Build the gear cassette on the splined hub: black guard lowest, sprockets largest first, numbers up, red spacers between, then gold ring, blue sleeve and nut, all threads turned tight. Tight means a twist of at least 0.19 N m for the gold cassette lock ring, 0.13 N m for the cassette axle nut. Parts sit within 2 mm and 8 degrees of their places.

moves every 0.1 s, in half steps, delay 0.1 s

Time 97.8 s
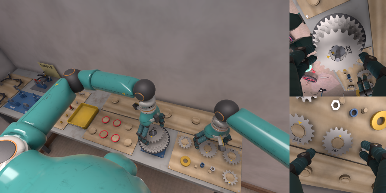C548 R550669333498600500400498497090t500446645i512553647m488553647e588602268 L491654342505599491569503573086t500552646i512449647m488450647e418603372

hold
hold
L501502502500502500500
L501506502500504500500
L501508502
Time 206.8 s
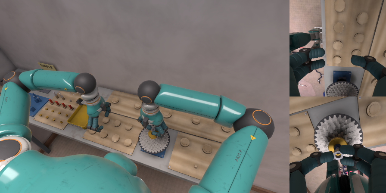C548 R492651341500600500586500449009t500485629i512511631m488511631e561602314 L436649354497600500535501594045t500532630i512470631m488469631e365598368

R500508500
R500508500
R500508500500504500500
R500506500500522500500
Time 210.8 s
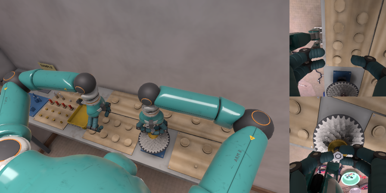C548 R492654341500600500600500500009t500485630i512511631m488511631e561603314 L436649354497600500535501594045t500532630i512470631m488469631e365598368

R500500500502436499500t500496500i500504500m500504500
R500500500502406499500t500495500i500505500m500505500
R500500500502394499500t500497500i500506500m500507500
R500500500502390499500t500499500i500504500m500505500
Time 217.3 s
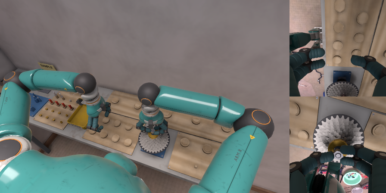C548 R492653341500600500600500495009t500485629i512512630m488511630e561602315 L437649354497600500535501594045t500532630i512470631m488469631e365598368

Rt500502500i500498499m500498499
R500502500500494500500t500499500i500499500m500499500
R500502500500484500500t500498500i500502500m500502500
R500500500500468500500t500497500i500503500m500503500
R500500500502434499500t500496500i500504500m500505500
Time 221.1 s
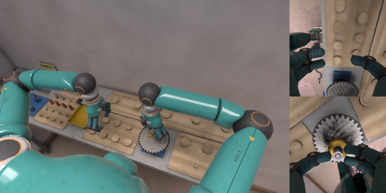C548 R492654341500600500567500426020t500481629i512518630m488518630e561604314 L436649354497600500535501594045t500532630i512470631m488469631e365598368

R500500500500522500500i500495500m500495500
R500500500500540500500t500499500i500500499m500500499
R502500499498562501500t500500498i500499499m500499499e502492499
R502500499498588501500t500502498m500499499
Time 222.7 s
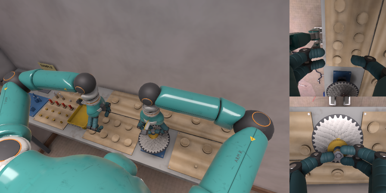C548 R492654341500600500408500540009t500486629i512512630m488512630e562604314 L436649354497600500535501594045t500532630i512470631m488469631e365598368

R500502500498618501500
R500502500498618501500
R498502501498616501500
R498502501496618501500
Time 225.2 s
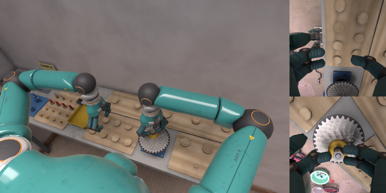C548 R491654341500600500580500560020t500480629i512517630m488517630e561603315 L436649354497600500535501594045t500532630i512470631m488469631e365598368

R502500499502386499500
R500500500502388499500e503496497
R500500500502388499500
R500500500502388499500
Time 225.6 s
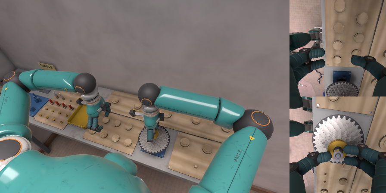C548 R492654341500600500507500600020t500480629i512518630m488518630e561603314 L436649354497600500535501594045t500532630i512470631m488469631e365598368

R502502499502386499500
R503500501502388499500
R501500502502390499500
R500500500502388499500
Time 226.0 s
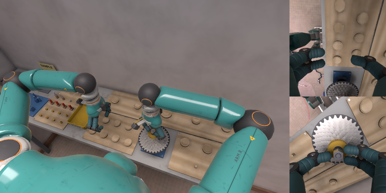C548 R492654341500600500429500571020t500480629i512518630m488518630e562603314 L436649354497600500535501594045t500532630i512470631m488469631e365598368

R500500500502388499500
R500500500502386499500
R500500500502388499500e500494500
R500500500502388499500
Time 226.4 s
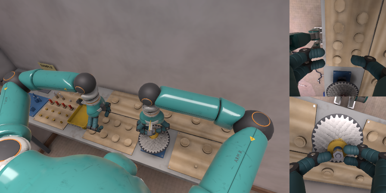C548 R492654341500600500400500493020t500480629i512518630m488518630e562604314 L436649354497600500535501594045t500532630i512470631m488469631e365598368

R501500502502386499500
R499502503502388499500
R498500501502388499500
R500500500502388499500
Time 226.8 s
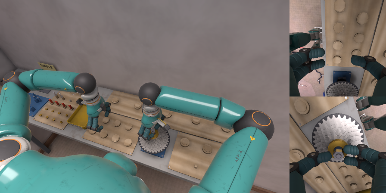C548 R492654341500600500439500421020t500480629i512518630m488518630e561603314 L436649354497600500535501594045t500532630i512470631m488469631e365598368

R500500500502388499500
R500500500504388499500
R500500500504392499500
R500500500502408499500
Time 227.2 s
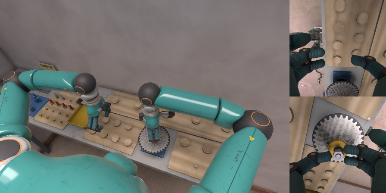C548 R492654341500600500520500402020t500480629i512518630m488518630e561604314 L436649354497600500535501594045t500532630i512470631m488469631e365598368

R500500500500430500500e502494499
R499500498500462500500
R500500500500488500500
hold
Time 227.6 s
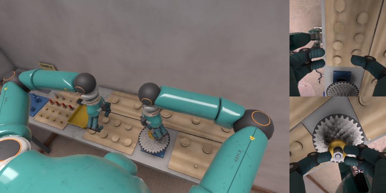C548 R492654341500600500567500425020t500480629i512518630m488518630e561603314 L436649354497600500535501594045t500532630i512470631m488469631e365598368

hold
Rt500505500i500496500m500496500
R500500500500504500500t500506500
R500500500500512500500i500496500m500496500
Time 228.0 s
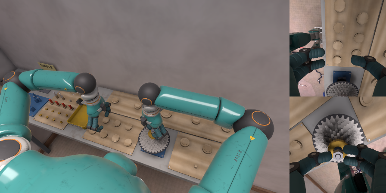C548 R492654341500600500567500426016t500483629i512516630m488517630e561603314 L436649354497600500535501594045t500532630i512470631m488469631e365598368

R500500500500522500500t500499500i500496500m500495500
R500500500500542500500t500499499i500501500m500501500
R500500500498562501500t500501498i500500499m500500499
R500500500498586501500t500502499
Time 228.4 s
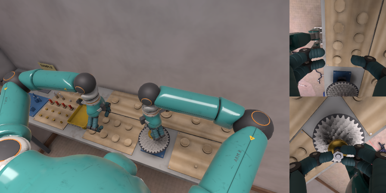C548 R492654341500600500546500411013t500484629i512513630m488514630e561603314 L436649354497600500535501594045t500532630i512470631m488469631e365598368

R502500499498606501500i500499500
R502500499498616501500
R501502497498618501500m500499500
R499502498498618501500
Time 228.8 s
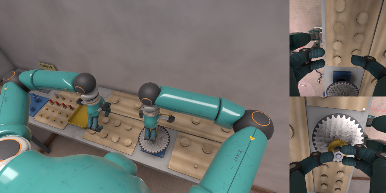C548 R492654341500600500469500405012t500485629i512513630m488514630e561603314 L436649354497600500535501594045t500532630i512470631m488469631e365598368

R500500500498618501500t500502499
R500500500498618501500i500499499m500499500
R499500498499616503500t500503499i500497499m500498500e502494499
R499500498499616503500
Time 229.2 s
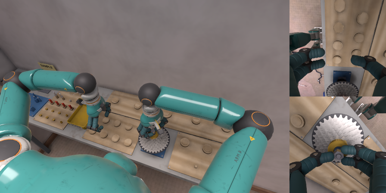C548 R492654341500600500406500465011t500485628i512513630m488513629e561604314 L436649354497600500535501594045t500532630i512470631m488469631e365598368

R500500500496618501500t500503499
R498500501496618501500m500498499
R498500501498616501500t500503499i500497499
R498500501498618501500
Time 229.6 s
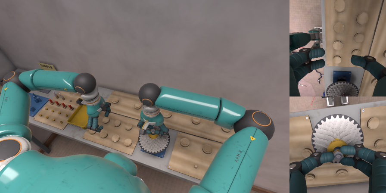C548 R492654341500600500414500550010t500485629i512512630m488512630e562603314 L436649354497600500535501594045t500532630i512470631m488469631e365598368

R498500501498618501500
R498500501498618501500
R498500501498618501500
R498500501498616501500
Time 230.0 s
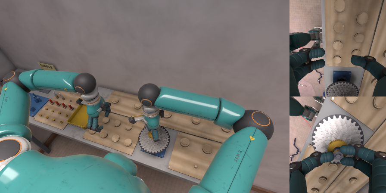C548 R492654341500600500485500599010t500485629i512512630m488512630e562603314 L436649354497600500535501594045t500532630i512470631m488469631e365598368

R498500501496618501500
R500500500496618501500e502494499
R501500502498618501500
R501500502498616501500
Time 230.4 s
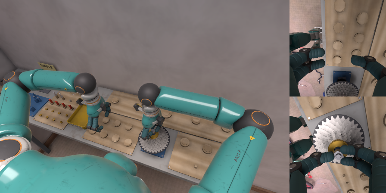C548 R491654341500600500568500574010t500485629i512512630m488512630e561603314 L436649354497600500535501594045t500532630i512470631m488469631e365598368

R501500502498612501500
R500500500498596501500
R500500500500572500500
R500500500500540500500
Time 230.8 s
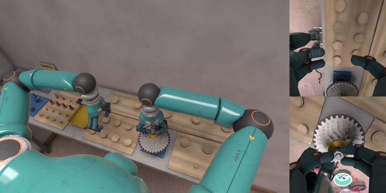C548 R491654341500600500600500506010t500485629i512512630m488512630e561603314 L436649354497600500535501594045t500532630i512470631m488469631e365598368

hold
hold
hold
R500500500500498500500t500502499i500499499m500499500
R500500500500494500500t500499500i500499500m500499500
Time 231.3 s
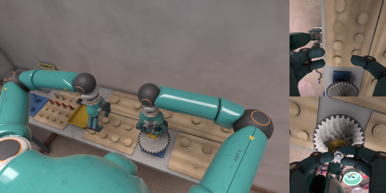C548 R491654341500600500600500495010t500485629i512512630m488512630e561603314 L436649354497600500535501594045t500532630i512470631m488469631e365598368

R500500500500484500500t500498500i500501500m500502500
R500500500500468500500t500497500i500503500m500503500
R500500500500436500500t500496500i500504500m500505500
R500500500502408499500t500497500i500504500
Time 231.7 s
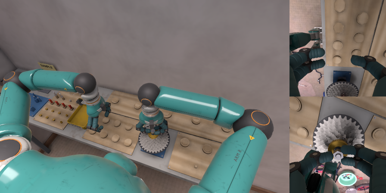C548 R491654341500600500600500508013t500483629i512514630m488514630e561603315 L436649354497600500535501594045t500532630i512470631m488469631e365598368

R500500500502396499500i500503500
R500500500502394499500i500502500m500502500
R502502499502392499500
R502502499502392499500i500501500
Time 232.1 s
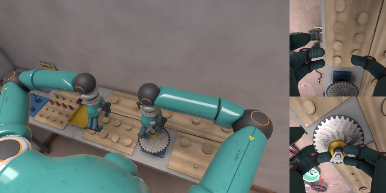C548 R491654341500600500568500574020t500480629i512518630m488517630e561604315 L436649354497600500535501594045t500532630i512470631m488469631e365598368

R502500499502394499500e501494497
R500498500502394499500m500500501
R500500500502392499500
R500502500502392499500
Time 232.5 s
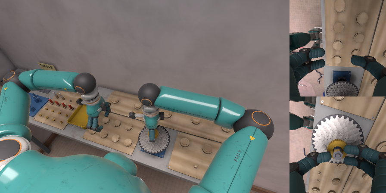C548 R492654341500600500493500600021t500480629i512518631m488518630e561603314 L436649354497600500535501594045t500532630i512470631m488469631e365598368

R500500500502392499500
R500500500502392499500
R500500500502394499500
R500500500502394499500
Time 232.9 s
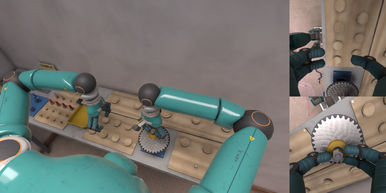C548 R492654341500600500422500563021t500480629i512518631m488518631e561604314 L436649354497600500535501594045t500532630i512470631m488469631e365598368

R501500502502394499500
R501500502502392499500
R500500500502392499500
R500500500502392499500e500492500
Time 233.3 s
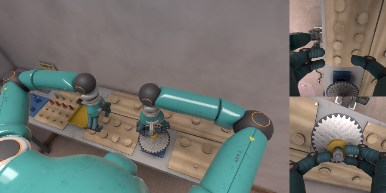C548 R492654341500600500401500487021t500480629i512518631m488518631e562604314 L436649354497600500535501594045t500532630i512470631m488469631e365598368

R500500500502392499500
R500498500502396499500
R500500500502410499500
R501500502502430499500
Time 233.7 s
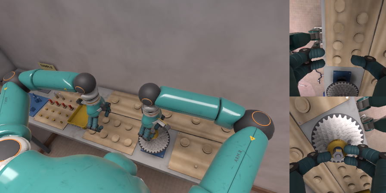C548 R492654341500600500441500419021t500480629i512518631m488518631e562603314 L436649354497600500535501594045t500532630i512470631m488469631e365598368

R500500500502462499500
hold
R500500500500498500500
hold
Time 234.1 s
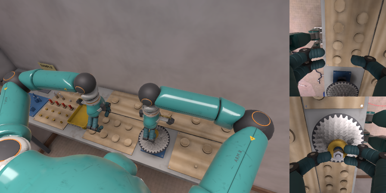C548 R492654341500600500470500405021t500480629i512518631m488518631e562603314 L436649354497600500535501594045t500532630i512470631m488469631e365598368

hold
R500500500500502500500t500504500i500496500m500496500
R500500500500504500500t500505500i500495500m500495500
R500500500500512500500i500495500m500495500
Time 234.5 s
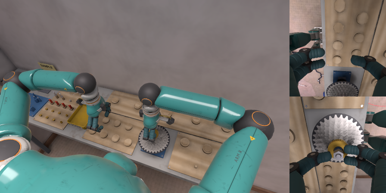C548 R492654341500600500470500405019t500481629i512518630m488517631e562603314 L436649354497600500535501594045t500532630i512470631m488469631e365598368

R500500500500522500500t500503501i500495500m500495500
R500500500498542501500t500498500i500499500m500499499
R500500500498562501500t500500499i500500499m500499499
R500502500498584501500t500501498i500500499
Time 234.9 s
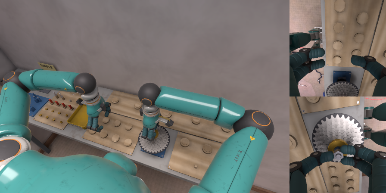C548 R492654341500600500453500412011t500484630i512513631m488513631e562603314 L436649354497600500535501594045t500532630i512470631m488469631e365598368

R500500500498602501500t500502499i500498499m500498499
R500500500498608501500
R500500500498610501500t500502499m500497499
R500500500498610501500t500503499i500497499
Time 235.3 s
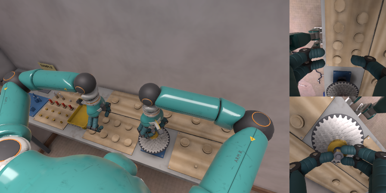C548 R492654341500600500406500465011t500484629i512513630m488512630e562604314 L436649354497600500535501594045t500532630i512470631m488469631e365598368

R500500500498610501500e501494502
R500500500498612501500
R500500500498610501500t500503499i500497499m500497499
R500500500498610501500
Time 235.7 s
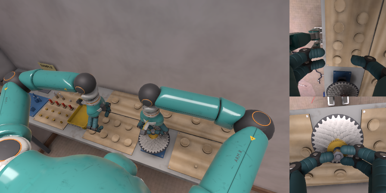C548 R492654341500600500411500546010t500485629i512512630m488512630e562603314 L436649354497600499535502594045t500532630i512470631m488469631e365598368

R498500501498610501500t500504499i500496499
R498500501498612501500
R500500500498610501500
R500500500497610503500
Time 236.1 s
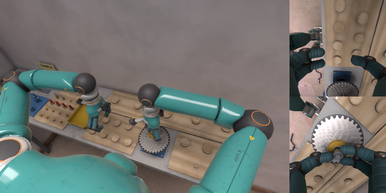C548 R492654341500600500475500597010t500485629i512512631m488511630e561603314 L436649354497600500535501594045t500532630i512470631m488469631e365598368

R500500500497612503500
R498502501498610501500
R498502501497610499500
R498500501498610501500e500494500
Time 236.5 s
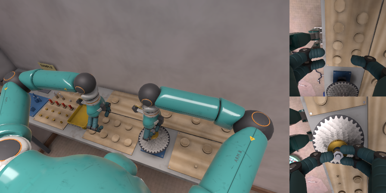C548 R492654341500600500555500584010t500485630i512512631m488512630e561604314 L436649354497600500535501594045t500532630i512470631m488469631e365598368

R500500500498606501500
R500502500498590501500
R500502500498570501500
R500500500498540501500
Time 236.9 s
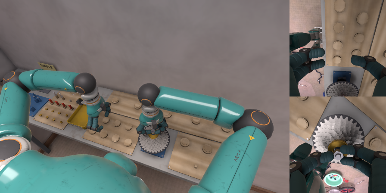C548 R491654341500600500598500522010t500485630i512512631m488512630e561603314 L436649354497600500535501594045t500532630i512470631m488469631e365598368

hold
hold
R499500496501498502500t500503498i500497498
R500502494501494502500t500501500i500499500m500499500
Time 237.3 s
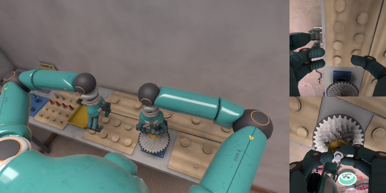C548 R492654341500600499600500504010t500485630i512512631m488512631e561603315 L436649354497600500535501594045t500532630i512470631m488469631e365598368

R500502494500482500500t500499500i500501500m500501500
R500500494501466497500t500498500i500502500m500503500
R502500495502436499500t500496500i500503500m500504500
R503500497502406499500t500495500i500504500m500505500
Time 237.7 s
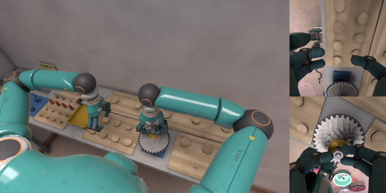C548 R492654340500600500598500517012t500484630i512514631m488512631e561603314 L436649354497600500535501594045t500532630i512470631m488469631e365598368

R502500499502392499500t500495500i500508500m500507500
R503500501502390499500
R503500503502390499500i500503500
R503500503502390499500
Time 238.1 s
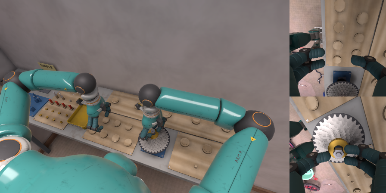C548 R492654340500600500559500581024t500478630i512521631m488519631e562604314 L436649354497600500535501594045t500532630i512470631m488469631e365598368

R501500504502388499500
R501500504502390499500e500492500
R499500504502392499500
R499498503504390499500
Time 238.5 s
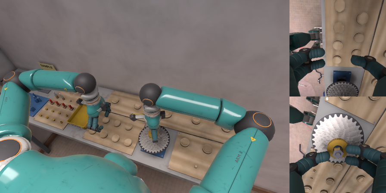C548 R492654341500600500480500598026t500478630i512521631m488521631e562603314 L436649354497600500535501594045t500532630i512470631m488469631e365598368

R499500503502390499500
R499500503502390499500
R499500503502390499500
R496500501502392499500
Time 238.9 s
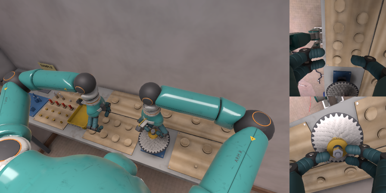C548 R492654341500600500414500551026t500478630i512521631m488521631e562603314 L436649354497600500535501594045t500532630i512470631m488469631e365598368

R496500501502408499500
R498500501502430499500
R500500500502462499500
hold
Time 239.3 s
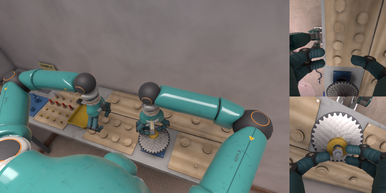C548 R492654342500600500401500485026t500478630i512521631m488521631e561604314 L436649354497600500535501594045t500532630i512470631m488469631e365598368

R500500500500498500500
hold
hold
Rt500506500i500495500m500496500
Rt500507500m500495500
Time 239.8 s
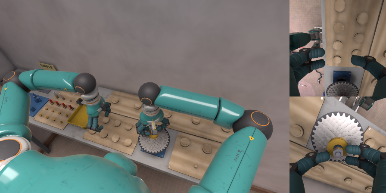C548 R492654342500600500402500479026t500478630i512521631m488521631e561604314 L436649354497600500535501594045t500532630i512470631m488469631e365598368

Ri500494500m500495500
R500498500t500503500i500494500m500495500
Rt500502500i500494500m500495500
Rt500498500i500500499m500495500
